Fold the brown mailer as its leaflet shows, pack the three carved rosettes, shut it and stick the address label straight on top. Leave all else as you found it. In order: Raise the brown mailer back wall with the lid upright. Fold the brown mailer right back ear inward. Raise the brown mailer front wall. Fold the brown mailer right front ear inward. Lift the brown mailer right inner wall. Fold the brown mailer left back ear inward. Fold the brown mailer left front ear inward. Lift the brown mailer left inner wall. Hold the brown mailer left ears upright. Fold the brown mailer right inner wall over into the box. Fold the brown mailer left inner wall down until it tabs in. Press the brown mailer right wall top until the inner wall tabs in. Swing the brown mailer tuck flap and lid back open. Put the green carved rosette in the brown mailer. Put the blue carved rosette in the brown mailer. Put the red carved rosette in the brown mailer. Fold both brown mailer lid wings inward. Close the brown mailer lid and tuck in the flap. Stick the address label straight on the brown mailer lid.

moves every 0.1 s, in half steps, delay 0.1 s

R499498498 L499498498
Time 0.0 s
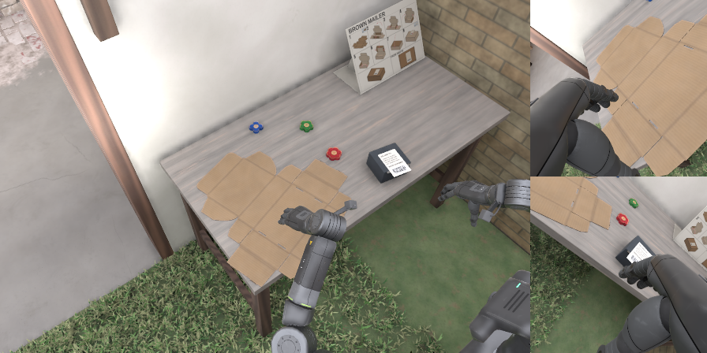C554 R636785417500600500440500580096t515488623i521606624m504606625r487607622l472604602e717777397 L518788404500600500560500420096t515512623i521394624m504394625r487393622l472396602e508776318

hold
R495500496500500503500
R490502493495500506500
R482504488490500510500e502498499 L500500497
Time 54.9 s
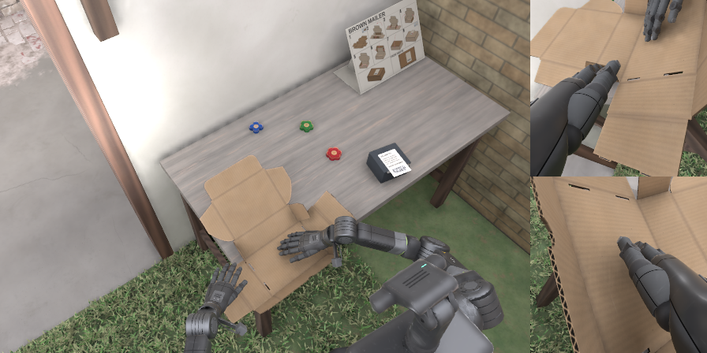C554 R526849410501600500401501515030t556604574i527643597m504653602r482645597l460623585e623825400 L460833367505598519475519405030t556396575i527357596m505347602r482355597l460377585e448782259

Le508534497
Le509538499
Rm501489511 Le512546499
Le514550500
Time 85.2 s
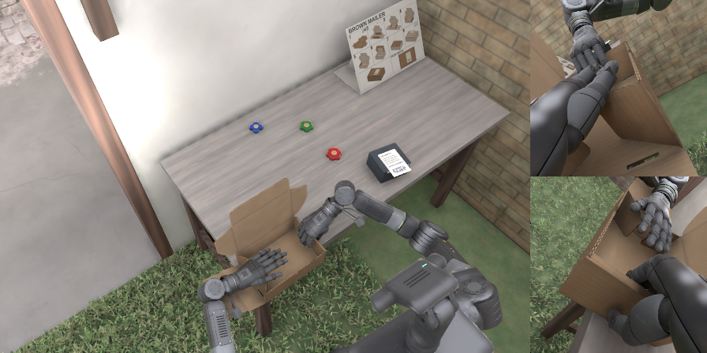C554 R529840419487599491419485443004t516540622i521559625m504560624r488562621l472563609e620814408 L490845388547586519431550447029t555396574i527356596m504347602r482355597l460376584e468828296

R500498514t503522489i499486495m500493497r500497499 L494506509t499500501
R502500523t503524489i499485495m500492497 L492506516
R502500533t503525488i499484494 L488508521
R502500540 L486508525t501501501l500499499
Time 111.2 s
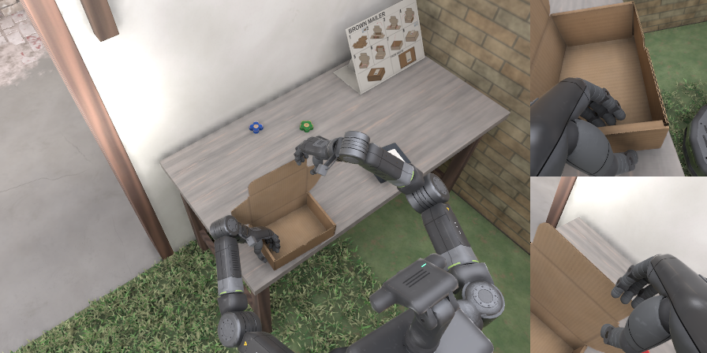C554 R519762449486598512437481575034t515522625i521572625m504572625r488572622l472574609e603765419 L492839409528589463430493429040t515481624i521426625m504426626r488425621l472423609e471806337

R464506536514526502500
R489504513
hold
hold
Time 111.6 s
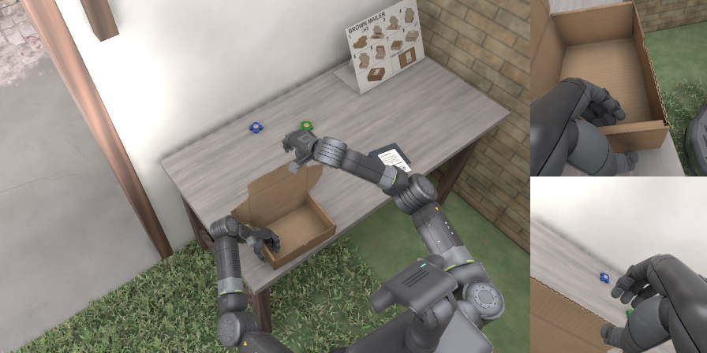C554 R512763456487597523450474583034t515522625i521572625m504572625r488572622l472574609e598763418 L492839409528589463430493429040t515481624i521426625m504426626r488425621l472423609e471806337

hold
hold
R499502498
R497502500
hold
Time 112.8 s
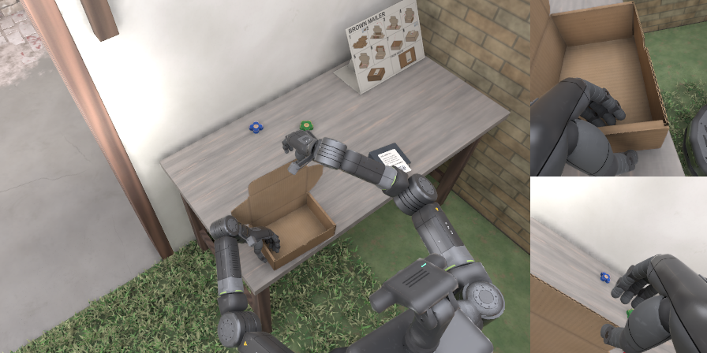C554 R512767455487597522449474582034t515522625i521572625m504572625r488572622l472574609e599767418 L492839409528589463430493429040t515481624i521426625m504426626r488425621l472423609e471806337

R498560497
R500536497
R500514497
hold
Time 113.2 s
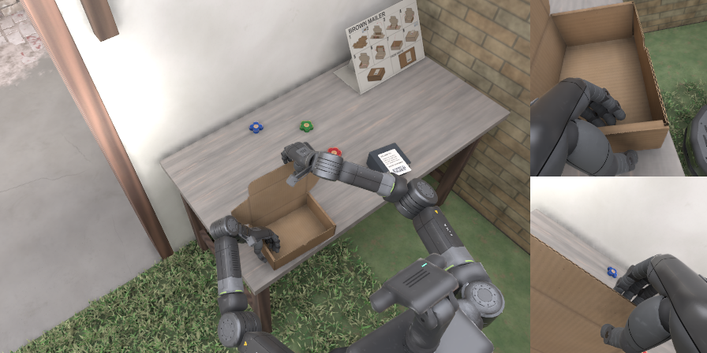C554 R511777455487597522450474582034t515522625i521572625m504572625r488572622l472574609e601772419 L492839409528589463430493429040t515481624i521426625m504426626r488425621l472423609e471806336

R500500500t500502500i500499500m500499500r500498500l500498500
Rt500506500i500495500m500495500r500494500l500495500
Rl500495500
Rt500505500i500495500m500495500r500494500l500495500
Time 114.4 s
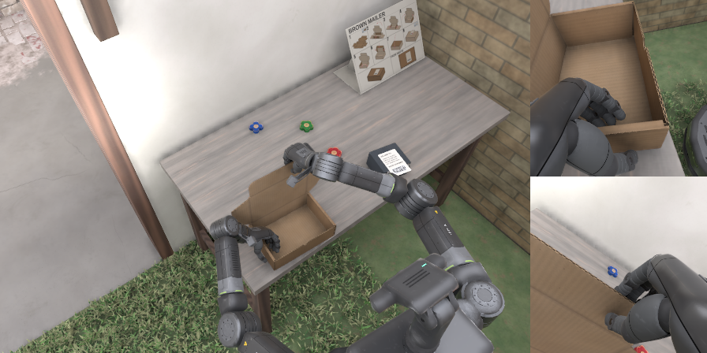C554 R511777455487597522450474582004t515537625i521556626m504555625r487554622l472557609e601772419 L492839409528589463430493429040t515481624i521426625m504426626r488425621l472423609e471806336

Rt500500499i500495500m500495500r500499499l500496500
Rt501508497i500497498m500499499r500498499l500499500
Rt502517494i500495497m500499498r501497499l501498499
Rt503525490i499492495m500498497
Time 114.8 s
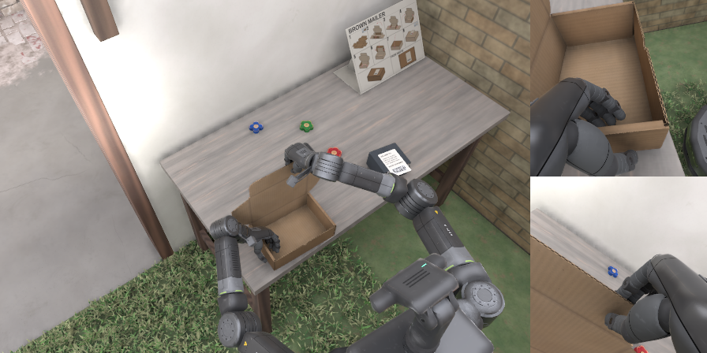C554 R511777455487597522449474582000t515538624i521552625m504553625r487553622l472555610e601772419 L492839409528589463430493429040t515481624i521426625m504426626r488425621l472423609e471806336

Rt502523491m500496498
R504500495510502507500i499491496r500496498
R507500490524502517500
R510502486532500521500t502521492
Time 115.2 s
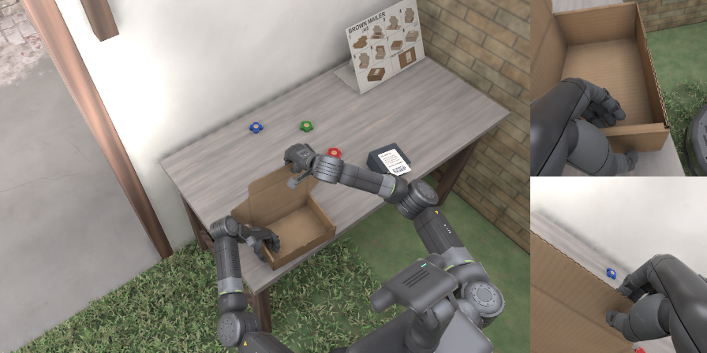C554 R512777454483594529451466580000t515539624i520553625m504553625r487553622l472556609e604774419 L492839409528589463430493429040t515481624i521426625m504426626r488425621l472423609e471806336

R510502483536500523500
R510506483536502523500
R510508483536502523500
R510510483535502522500
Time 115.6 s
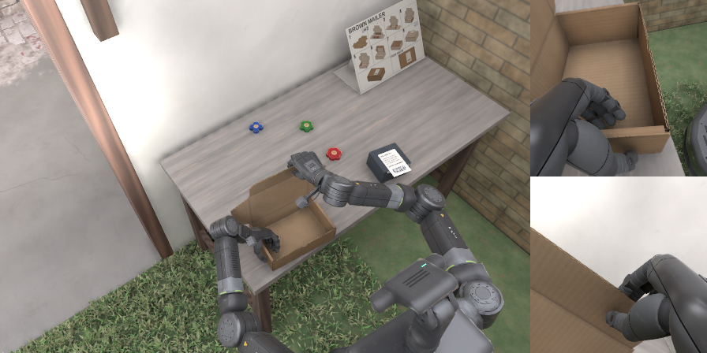C554 R513778452469581551458441569000t515539624i521553625m504553625r487553622l472557610e612783420 L492839409528589463430493429040t515481624i521426625m504426626r488425621l472423609e471806336

R510512483535502522500
R511516485535502522500e531544492
R510520486536502523500e529546489
R510522486536502523500
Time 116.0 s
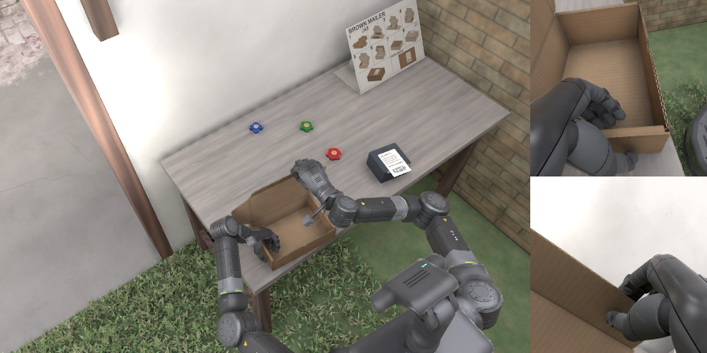C554 R515778449460564566466423554000t515539624i521553625m504553625r487553622l472557610e616789419 L492839409528589463430493429040t515481624i521426625m504426626r488425621l472423609e471806336

R511526487536502523500
R509532489536502523500
R509536491535502522500
R505544494533500523500e512550479
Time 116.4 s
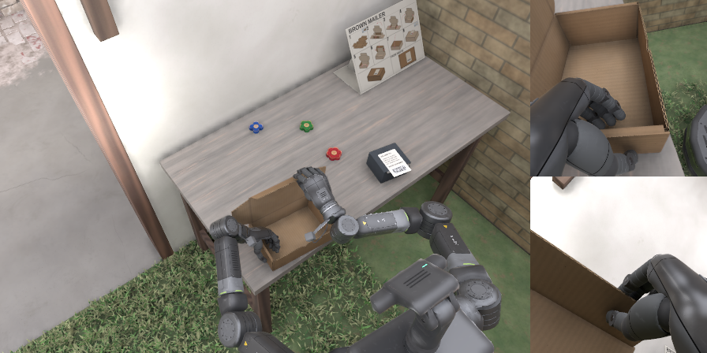C554 R516781446452535580481406530000t515540624i521554625m504554625r487554622l472557610e621801415 L492839409528589463430493429040t515481624i521426625m504426626r488425621l472423609e471806337

R505548497533500523500t502519492r501494498e508546480
R501556502533500523500e498544480
R499556506530502521500t501515494i500491497r501495498
R499536506t501506498i500496499m500498499r501498499l500501500
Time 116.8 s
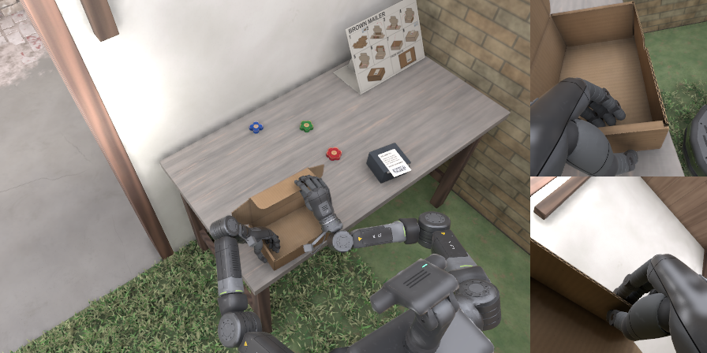C554 R517788445448508585495400507000t515541624i521554625m504554625r487554622l473554609e622809411 L492839409528589463430493429040t515481624i521426625m504426626r488425621l472423609e471806337

R500508503497500500500t500499500i500501500m500501500r500501500
R501488502484500492500t500499500r500502500l500503501
R501480502479502488500t500499500i500502500m500502500r500502500l500503500
R501482502479502488500t500498500i500502500m500502500r500502500l500504500
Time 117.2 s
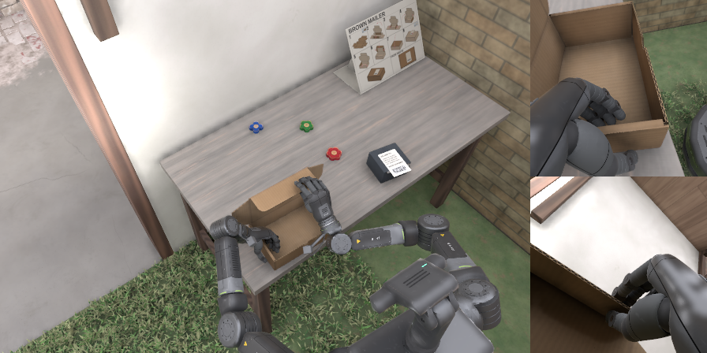C554 R517788445448514585493401512002t515539624i521556626m504557625r487556622l473557609e622809412 L492839409528589463430493429040t515481624i521426625m504426626r488425621l472423609e471806336

R501484502482502488500t500495500i500504500m500504500r500505500l499506500
R501484502482500488500t500490500i499510499m500510499r500511499l499510500
R502482499483500490500t500487500i499515499m500514499r500511499l499511500
R512480479487500492500i500512499r501510499l500507500
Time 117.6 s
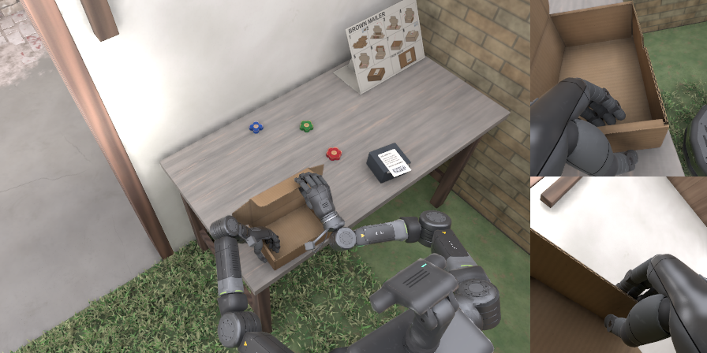C554 R517785445450528582485404524022t515530624i520567625m504567625r487567622l472568609e623806413 L492839409528589463430493429040t515481624i521426625m504426626r488425621l472423609e471806336

R526478457i501503500m500503500r501504500l501505500e512492503
R534476441e516496501
R536476440i500497501m500498501r500499500l500501500e514498500
R524484458e509502499
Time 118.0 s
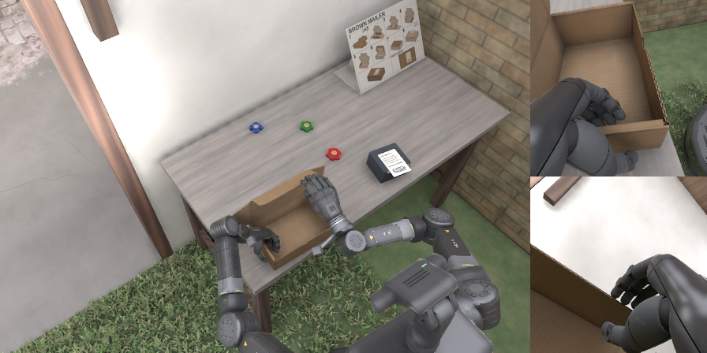C554 R523780435451531581484405527031t515524624i521570625m504570625r488571622l473572609e625805414 L492839409528589463430493429040t515481624i521426625m504426626r488425621l472423609e471806336

R510494480e504502499
hold
hold
hold
hold
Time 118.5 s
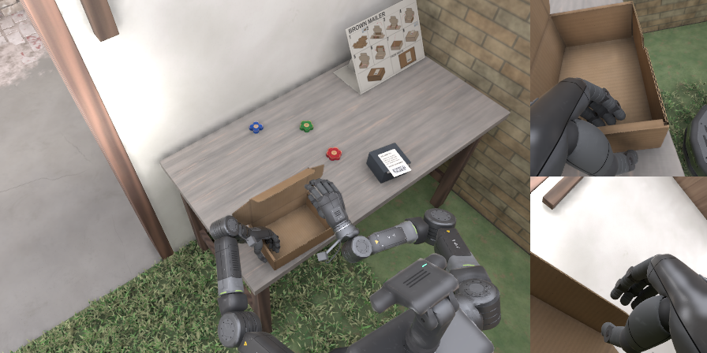C554 R525780432451531581484405527030t515524624i521569626m504570626r488570622l472572609e626805413 L492839409528589463430493429040t515481624i521426625m504426626r488425621l472423609e471806336

R500498500
hold
R500496500
hold
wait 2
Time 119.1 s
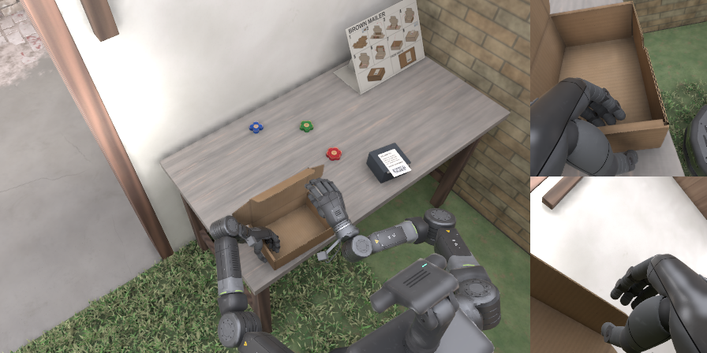C554 R525779433451531581484405527030t515524624i521569626m504570626r488570622l472572609e626805413 L492839409528589463430493429040t515481624i521426625m504426626r488425621l472423609e471806336

R520502490487492485500t500496500i500504500m500504500r500504500l500504500 L501468494
R539504479474482470500t500490500i500510500m500510500r500510500l500510500 L498424494493498497500
R555504470467476460500t500485500i500515500m500514500r500514500l500514500e578438516 L493390490498494501500
R554508469467476460500t500483500i500517500m500516500r500516500l500516499e573430512 L483390480505488507500
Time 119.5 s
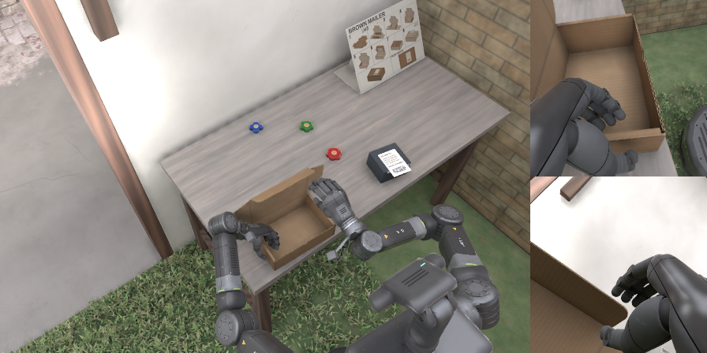C554 R531781429450550571466414537049t515515624i521579626m504579626r487580622l472582610e635798415 L492827408529588462431491428040t515481624i521426625m504426626r488425621l472423609e469802337

R550512470467476460500t500484500i500515500m500515500r500515500l500513497e569430507 L462406463509482513500
R548516471465476458500r500510500e564432501 L442420450514476517500
R548520471465476458500l500503499e561434496 L427442439517472520500
R548520471464478460500 L420460432517470520500
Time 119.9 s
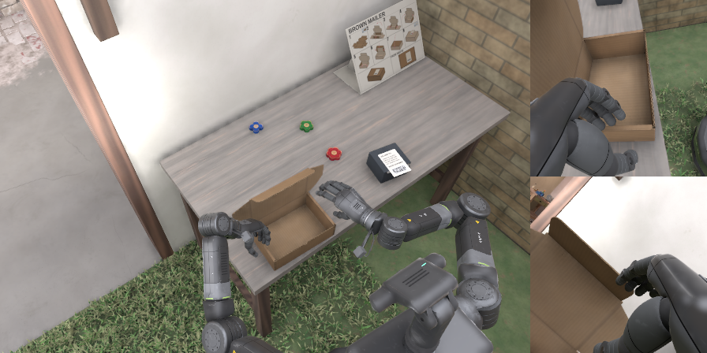C554 R541785423459577549438437546079t515499624i521594626m504594626r487594622l472595607e648785416 L481811400523594475444492418040t515481624i521426625m504426626r488425621l472423609e459799325

R546524472464478460500 L414480428515470521500
R546526475464476460500l500501500 L413494430515472521500
R544526476464476460500 L413506430516472523500
R541528475464476460500 L414516431516472523500
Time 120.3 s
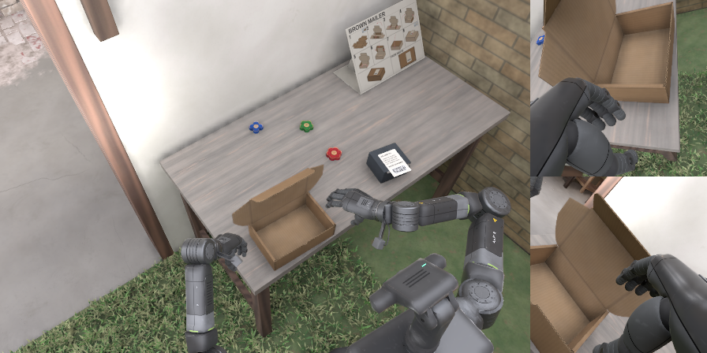C554 R551790417477594523417468546080t515499624i521594626m504594626r487595622l472595607e656776414 L464809386513599489463495407040t515481624i521426625m504426626r488425621l472423609e450799304

R540532474464476460500 L416528430515472521500
R537532476468478462500 L423532437514474520500
R524520485479486473500 L451522459509484513500
R510510493 L480510482505494507500
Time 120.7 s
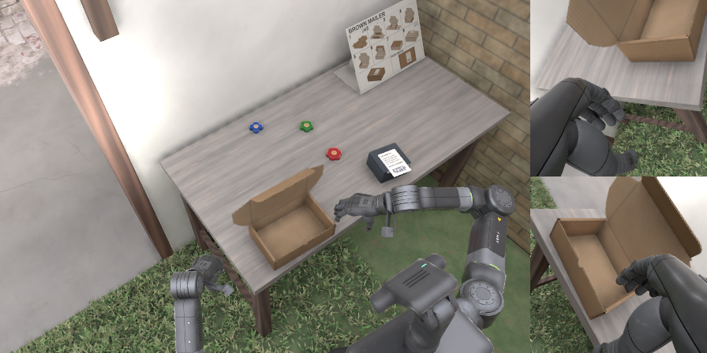C554 R559796412499600501407499537080t515499624i521594626m504594626r487595622l473595607e655774415 L448814375500600500480500402040t515481624i521426625m504426626r488425621l472423609e448800283

hold
hold
R502498499
L502498499
hold
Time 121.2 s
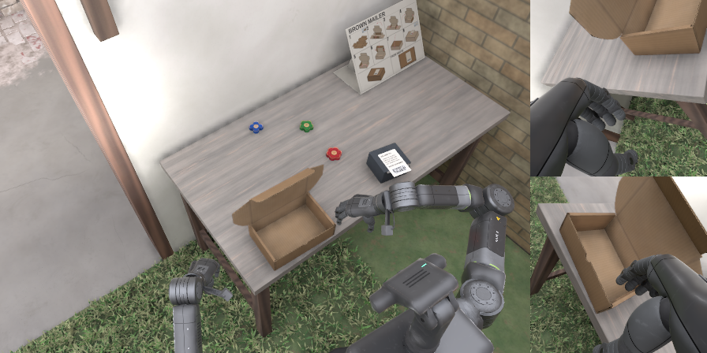C554 R559796412501600500407500536080t515499624i521594626m504594626r487595622l473595607e655774415 L448814374500600500480500402040t515481624i521426625m504426626r488425621l472423609e448800282

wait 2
L502500499 B501498501
B502492505
B505482512
R504502502498500501500 B507472519
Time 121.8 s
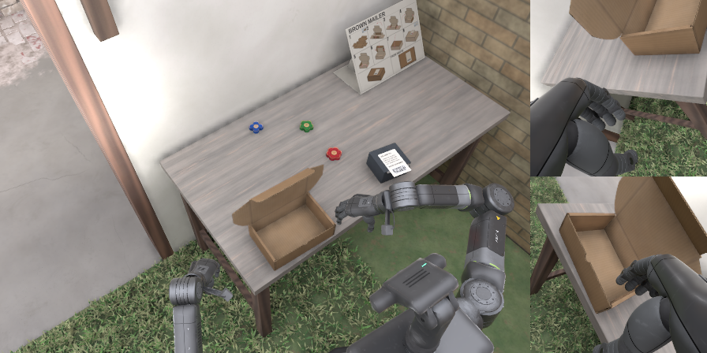C554 R559796413501600501407500536080t515499624i521594626m504594626r487595622l473595607e656774418 L449814374500600500481500402040t515481624i521426625m504426626r488425621l472423609e451800283

B510463524
B513455529
L503498500 B515448533
B517442538
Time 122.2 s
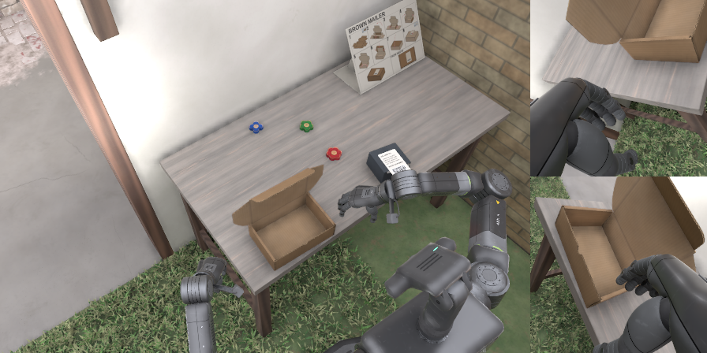C554 R563796423500600500404500529080t515499624i521594626m504594626r487595622l473595607e659774438 L456814376500600501488501401040t515481624i521426625m504426626r488425621l472423609e467800286

R504500502 B518438541
B519435544
B520432545
B521431545
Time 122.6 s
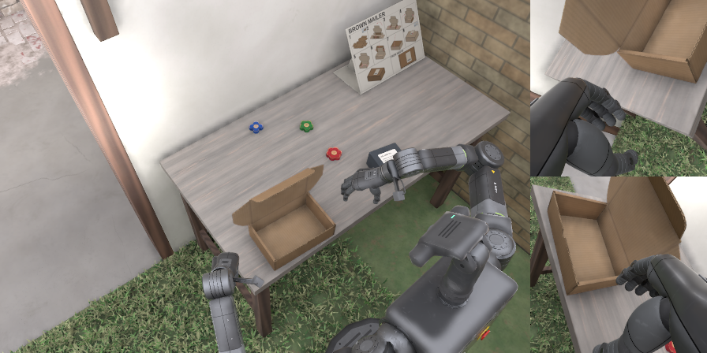C554 R568796441500600500401500517080t515499624i521594626m504594626r487595622l473595607e661774467 L467814381500600500500500400040t515481624i521426625m504426626r488425621l472423609e489800292

B521432544
B520435543
B518439540
B517443538
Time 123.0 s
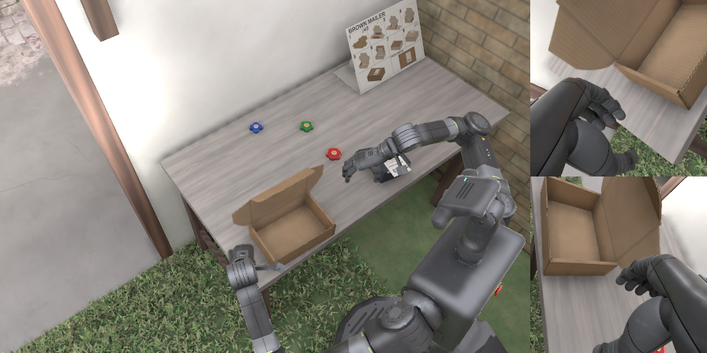C554 R570796460500600500400500504080t515499624i521594626m504594626r487595622l473595607e660774498 L478814388500600500513500401040t515481624i521426625m504426626r488425621l472423609e511800302

B514449534
B512455530
B510464524
B508472518
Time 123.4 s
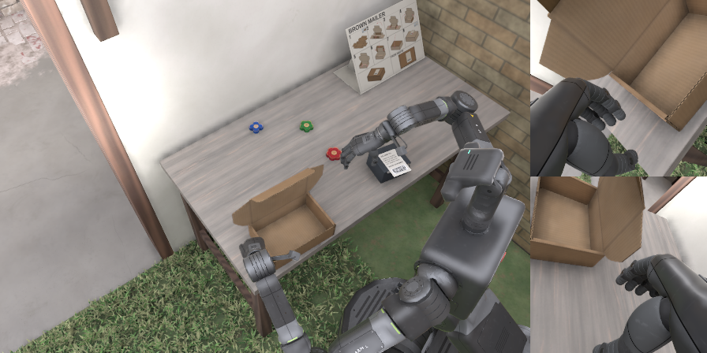C554 R571796474500600500400500494080t515499624i521594626m504594626r487595622l473595607e656774518 L486814393500600500523500403040t515481624i521426625m504426626r488425621l472423609e526800310

B505482512
B502492506
hold
hold
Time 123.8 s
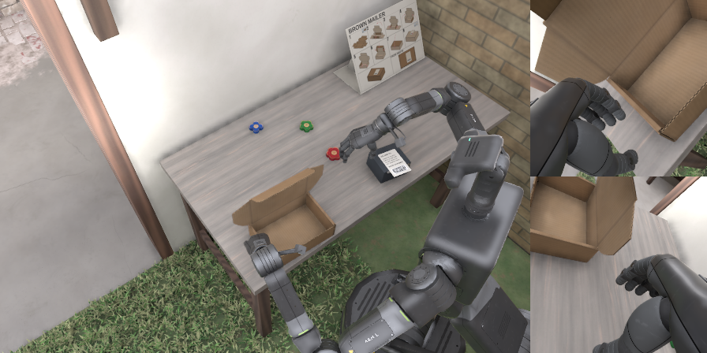C554 R570797478500600500400500491080t515499624i521594626m504594626r487595622l473595607e655774523 L488814395500600500526500403040t515481624i521426625m504426626r488425621l472423609e529800312

hold
hold
R481506543500512500500
R462512584500524500500
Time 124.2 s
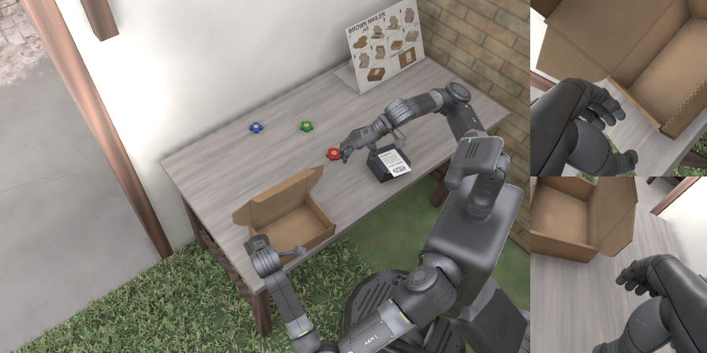C554 R570796478500600500400500492080t515499624i521594626m504594626r487595622l473595607e655774523 L488814395500600500525500403040t515481624i521426625m504426626r488425621l472423609e529800312

R450522609500530500500
R452526608500530500500
R451530606501530502500
R453534603501530502500
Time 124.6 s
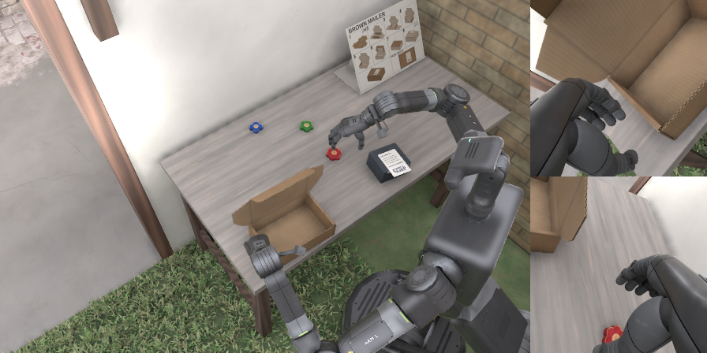C554 R560801499501600499401501512080t515499624i521594626m504594626r487595622l473595607e654777523 L488814395500600500525500403040t515481624i521426625m504426626r488425621l472423609e529800312

R453538603501530502500e479508498
R452540605501532502500
R453542603501530502500
R453544600501530502500
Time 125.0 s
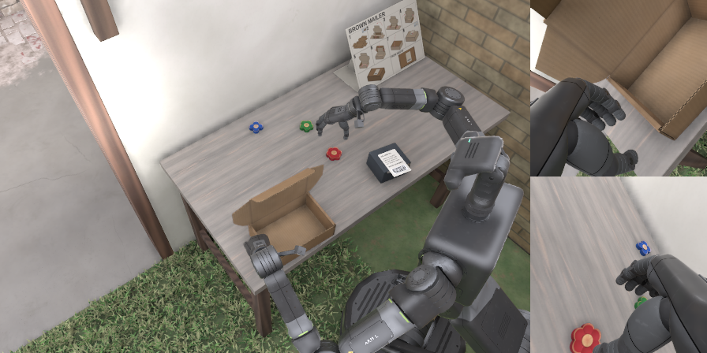C554 R550809520500600499405500532080t515499624i521594626m504594626r487595622l473595607e648779522 L488814395500600500525500403040t515481624i521426625m504426626r488425621l472423609e529800312

R455548599501530502500
R455550599501532502500
R455554596503530500500
R455556596503530500500
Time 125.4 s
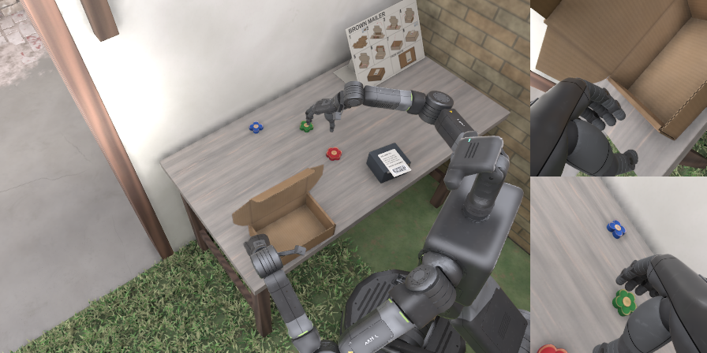C554 R541818540500600499414500551080t515499624i521594626m504594626r487595622l473595607e638782519 L488814395500600500525500403040t515481624i521426625m504426626r488425621l472423609e529800312

R454560594501530502500
R457558587501530502500
R473538556501520502500
R489514523
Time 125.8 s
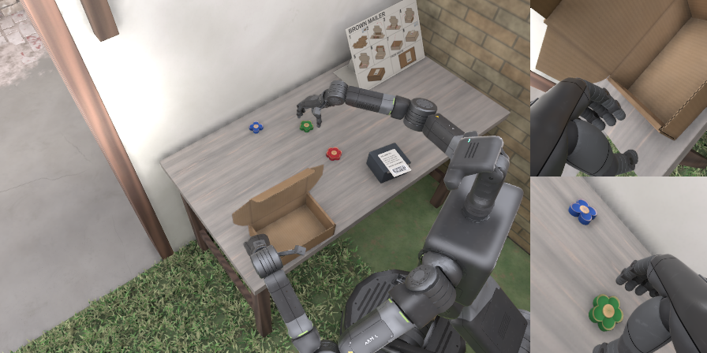C554 R532830557500600499426501567080t515499624i521594626m504594626r487595622l473595607e623785514 L488814395500600500525500403040t515481624i521426625m504426626r488425621l472423609e529800312

hold
hold
hold
hold
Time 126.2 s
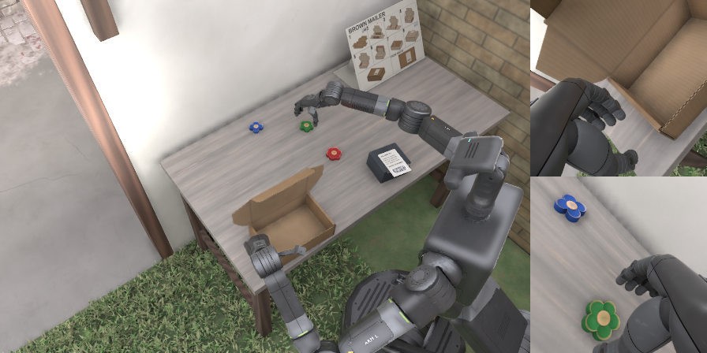C554 R532831559500600500427500568080t515499624i521594626m504594626r487595622l473595607e623785513 L488814395500600500525500403040t515481624i521426625m504426626r488425621l472423609e529800312

hold
R503496498
hold
hold
hold
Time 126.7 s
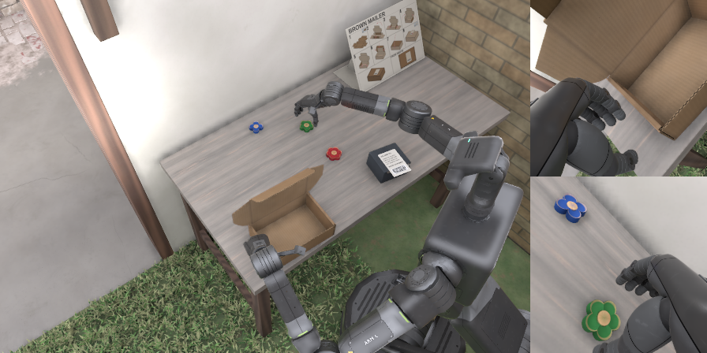C554 R532831558500600500427500568080t515499624i521594626m504594626r487595622l473595607e624785514 L488814395500600500525500403040t515481624i521426625m504426626r488425621l472423609e529800312

R502522503t500501500i500501500r500498500l500499500e499502498
R503544505t500506501i500499500m500499500
R503550505t500502500i500499500
R501538502t500502500i500500499
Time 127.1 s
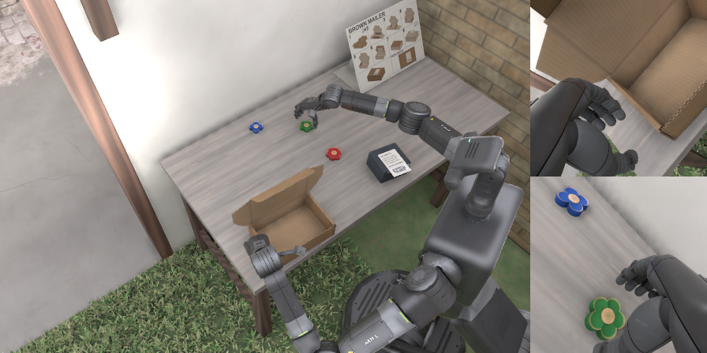C554 R532838559500600500427500568076t515503625i521593626m504594626r487593622l474591609e623787513 L488814395500600500525500403040t515481624i521426625m504426626r488425621l472423609e529800312

R500528500t500505500i500498500m500498499
R502526499t500499500i500501500m500500499
R502516499i500499500m500499500
hold
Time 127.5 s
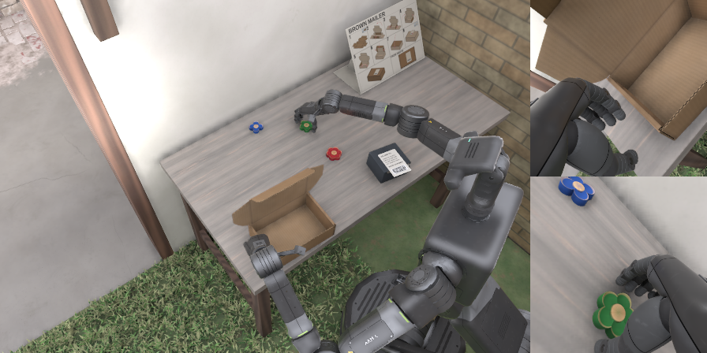C554 R532843559500600500427500568075t515503625i521593626m504593625r487593622l474590609e622789512 L488814395500600500525500403040t515481624i521426625m504426626r488425621l472423609e529800312

R502500499
Rt500501500i500498500m500497500r500498500l499498501
Rt500503500i500495500m500495500r500495500l499495501
Ri500495500m500495500l499496500
Rt500503500i500495500m500495500r500495500l500497500
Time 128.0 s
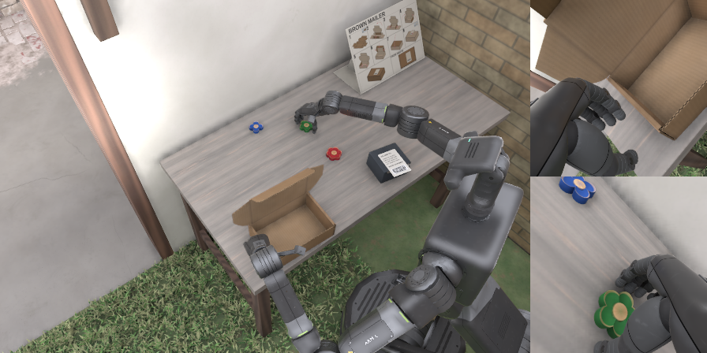C554 R532843559500600500427500568069t515504625i521588625m504588625r488589622l473585610e622789512 L488814395500600500525500403040t515481624i521426625m504426626r488425621l472423609e529800312

Rt500503500i500495500m500495500r500495500l500497499
Rt500503500i500495500m500495500r500495500l500496500
Rt500503500i500495500m500495500r500495500l500496500
Rt500503500i500495500m500495500r500495500l499495500
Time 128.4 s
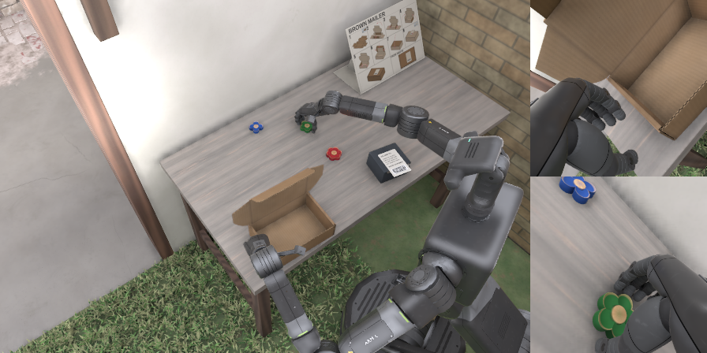C554 R532843559500600500427500568060t515507625i521582625m504582625r488583622l473581609e622789512 L488814395500600500525500403040t515481624i521426625m504426626r488425621l472423609e529800312

Rt500504500i500495500m500495500r500495500
Ri500495500m500495500r500495500l500495500
Rt500499500i500495500m500499500r500495500l500495500
Ri500495500r500495500l500495500
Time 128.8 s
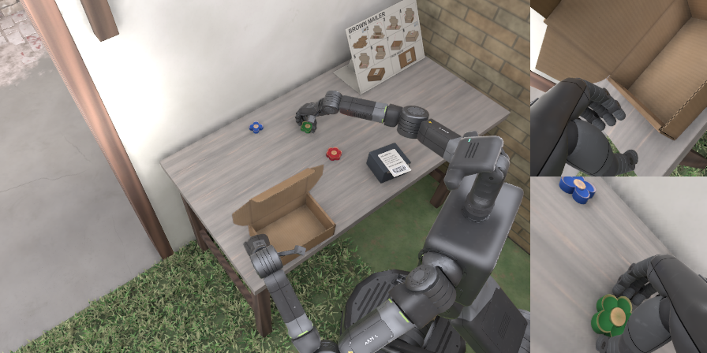C554 R532843559500600500427500568053t515508625i521575625m504578626r488576622l473575609e622789512 L488814395500600500525500403040t515481624i521426625m504426626r488425621l472423609e529800312

Ri500495500r500495500l500495500
Ri500495500r500495500l500495500
Ri501500500l500498500
Rt501506500i500499500m500498500l500501500
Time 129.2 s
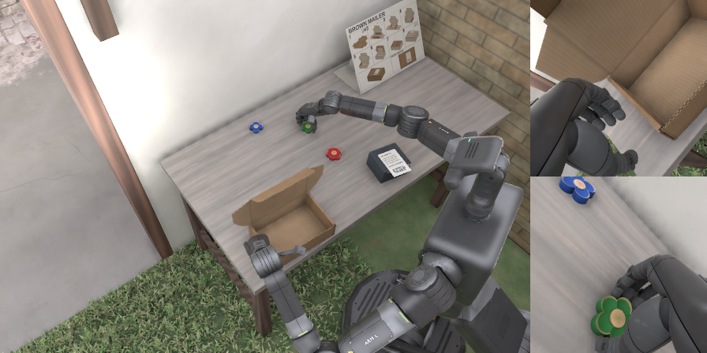C554 R532843559500600500427500568053t515506625i521571626m504578626r488570622l473569609e622789512 L488814395500600500525500403040t515481624i521426625m504426626r488425621l472423609e529800312

Rt501511499i500497499m500497499
Rt501513499i499494499m500496499
R502496499t500511500
R502490499t500512499i500491498m500493499r500497500l500498500
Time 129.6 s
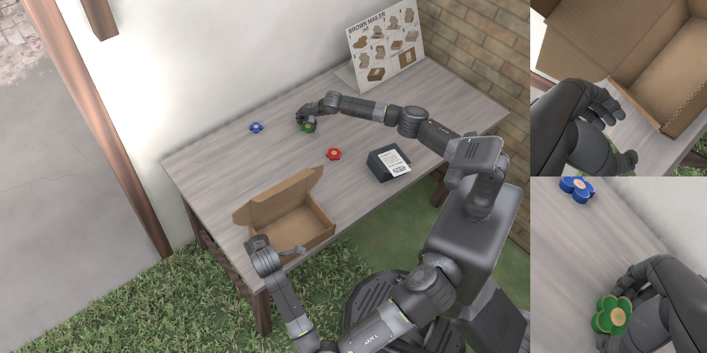C554 R532843559500600500427500568050t515510624i521572625m504578625r488570622l473571609e622789512 L488814395500600500525500403040t515481624i521426625m504426626r488425621l472423609e529800312

R502480499
R503466500l500498500
R503458500
R500468500
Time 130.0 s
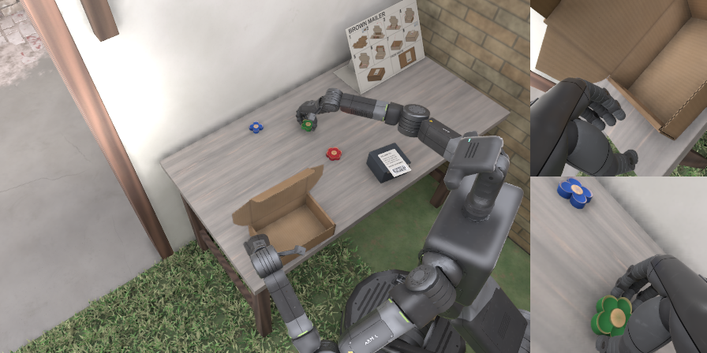C554 R532838559500600500427500568050t515509624i521571625m503576625r488567622l473569609e623787513 L488814395500600500525500403040t515481624i521426625m504426626r488425621l472423609e529800312

hold
R502498499
hold
hold
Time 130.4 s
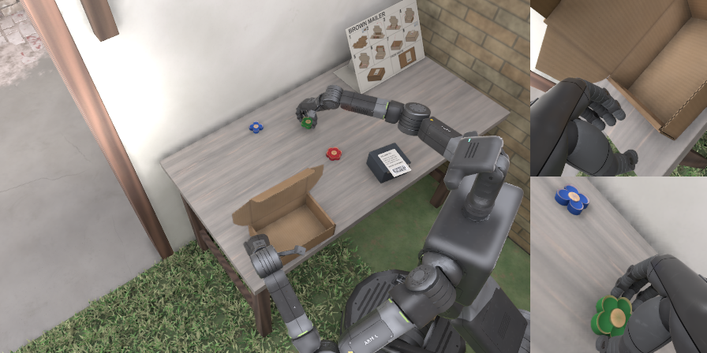C554 R532836559500600500427500568050t515509624i521571625m503576625r488567622l473569609e623786513 L488814395500600500525500403040t515481624i521426625m504426626r488425621l472423609e529800312

R526488471500496500500
R551480444500492500500
R572478422500490500500e607500537
R575480412500488500500t499514499i499493499m501495499e600494530
